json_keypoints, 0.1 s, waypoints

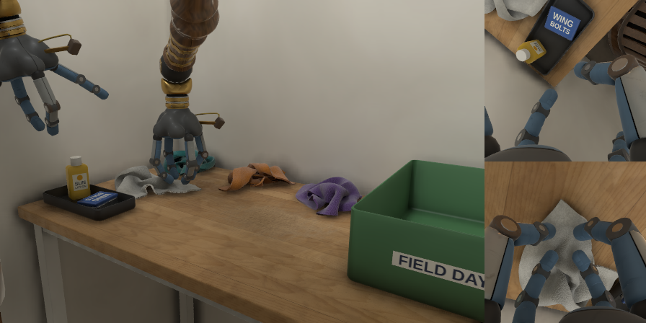R 613 193 40, -1 0 -100, -91 41 1, 40, tips 0 -31 178, 28 0 177, 0 28 177, -29 0 177. L 320 301 207, 26 0 -97, -17 -98 -4, 41, tips 0 30 179, 146 0 158, 0 -30 179, -144 0 160. Base. Camera -181 -481 339, 83 50 -25, 52 -86 0
{"right": {"points": [613.8, 192.8, 160.0, 640.2, 180.5, 39.7, 585.5, 204.9, 40.2], "thumb": [0.0, -31.2, 178.2], "index": [28.5, 0.0, 177.4], "middle": [0.0, 28.3, 177.4], "ring": [-28.5, 0.0, 177.4]}, "left": {"points": [289.0, 301.5, 323.1, 314.6, 271.2, 205.9, 325.0, 330.9, 208.4], "thumb": [0.0, 30.0, 178.7], "index": [145.8, 0.1, 157.5], "middle": [-0.1, -30.2, 178.9], "ring": [-143.6, 0.0, 159.7]}, "base": [0.0, 0.0, 0.000]}

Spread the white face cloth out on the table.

{"right": {"points": [614.5, 193.0, 155.0, 644.4, 179.4, 34.8, 582.8, 206.9, 35.2], "thumb": [0.0, -33.4, 179.5], "index": [33.5, 0.0, 179.3], "middle": [0.0, 33.4, 179.3], "ring": [-33.5, 0.0, 179.3]}, "left": {"points": [288.7, 301.7, 323.1, 314.6, 271.8, 205.9, 325.0, 330.2, 208.4], "thumb": [0.0, 30.2, 178.8], "index": [145.8, 0.1, 157.6], "middle": [-0.1, -31.3, 178.4], "ring": [-146.9, 0.0, 156.5]}, "base": [0.0, 0.2, 0.000]}
